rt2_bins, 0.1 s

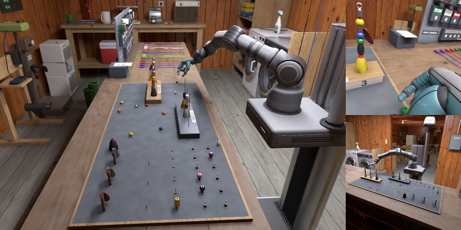R 442 -463 80, 43 34 -83, 63 -77 1, 14, tips 12 21 104, 13 58 106, 5 37 62. Base. Camera 572 907 535, -5 -88 -46, -100 6 0

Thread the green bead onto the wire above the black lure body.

0 128 119 122 130 127 126 212 128 128 128 128 128 128 128 128 128 128 128 128
